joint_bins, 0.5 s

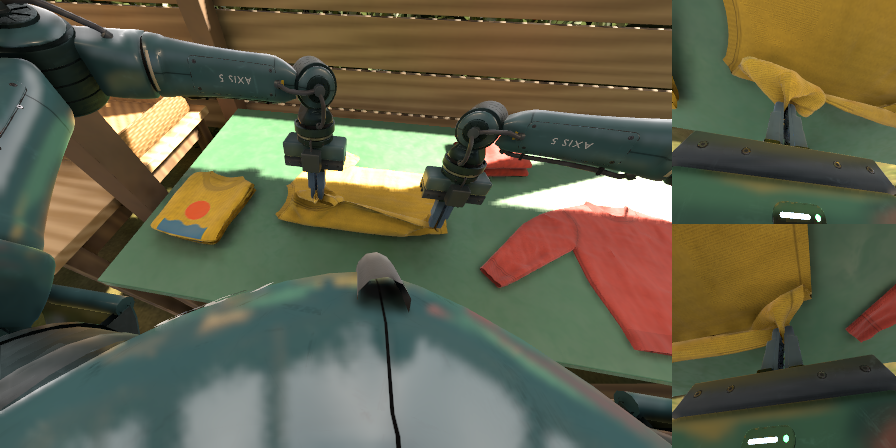R joints 93 39 -103 100 -81 83 -120, 428 -166 70, -18 0 -98, -2 -100 0, 4. L joints 101 29 -107 96 -73 82 -116, 435 103 113, -16 0 -99, -1 -100 0, 4. Torso joints 355. Base. Head 9 54. Camera 101 11 472, 58 9 -81, 15 -99 0

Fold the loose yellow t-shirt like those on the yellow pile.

120 104 126 70 154 148 92 7 113 103 126 60 139 140 85 4 129 128 128 128 128 128
